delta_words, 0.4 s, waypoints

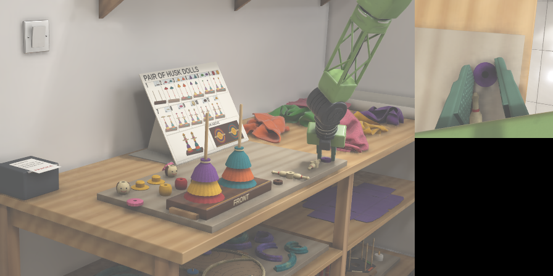R 388 563 2062, 16 80 58, 96 0 -26, 30. Camera 1389, 1 24 97, 100 -3 0

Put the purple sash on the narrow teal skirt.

R left 74 up 108 near 80 ccw 2 close 6
